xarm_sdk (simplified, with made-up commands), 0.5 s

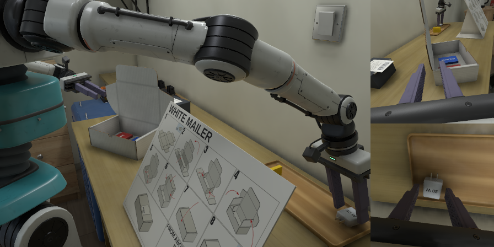R 390 -745 34, 13 -25 -96, 63 77 -12, 57. L 502 205 149, 0 -97 -26, -100 0 0, 32. Base. Camera -289 -738 494, 77 51 -38, 54 -84 -3
right.set_servo_cartesian([390.1, -744.8, 34.2, -173.1, 15.0, 142.6])
right.set_gripper_position(379)
left.set_servo_cartesian([502.0, 205.4, 149.5, 179.5, -74.8, -89.7])
left.set_gripper_position(210)
base.move(0.0, 0.0, 0.0)

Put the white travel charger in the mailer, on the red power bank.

right.set_servo_cartesian([390.4, -745.3, 25.3, -173.0, 15.1, 142.6])
right.set_gripper_position(359)
left.set_servo_cartesian([502.0, 205.5, 149.4, 179.5, -74.8, -89.7])
